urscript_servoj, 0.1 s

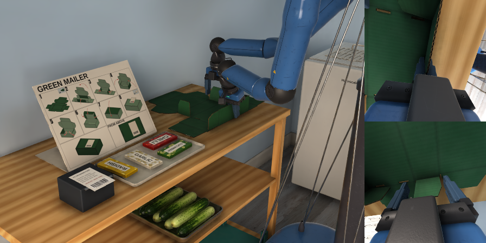R joints -12 32 54 0 -87 -78, 607 -105 38, 0 0 -100, 100 0 0, 88. L joints -22 4 90 18 -86 -68, 435 -2 19, 1 -34 -94, -100 0 -1, 7. Torso joints 738. Base. Camera -524 1486 731, 59 -70 -39, -77 -64 0
servoj([-0.2054, 0.5672, 0.9452, 0.0011, -1.5129, -1.3607]) # right
rq_move(17) # right
servoj([-0.3789, 0.0734, 1.5657, 0.3211, -1.5026, -1.1927]) # left
rq_move(236) # left
set_torso([0.738])
set_base([0.000, 0.000, 0.0000])

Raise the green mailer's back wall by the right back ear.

servoj([-0.2045, 0.5782, 0.9224, 0.0018, -1.5041, -1.3614]) # right
servoj([-0.3762, 0.0794, 1.5207, 0.3261, -1.4760, -1.1981]) # left
rq_move(242) # left
set_torso([0.737])
